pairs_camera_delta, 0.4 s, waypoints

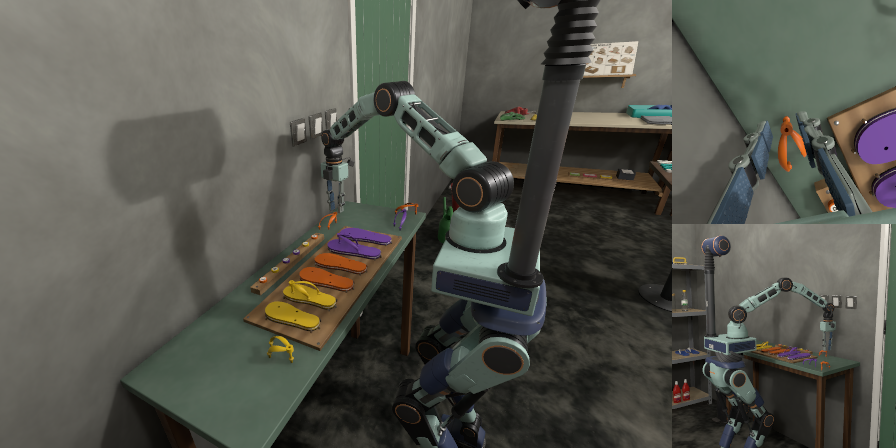R 1 -74 1405, 5 90 44, 77 25 -59, 34. Base. Camera 612, -6 -90 -44

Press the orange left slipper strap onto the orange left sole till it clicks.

position x=+2 y=+18 z=+8 rotation rx=+0.0 ry=+0.0 rz=+0.0 grip=-34 | base forward=+0 left=+0 turn_left=+0.0
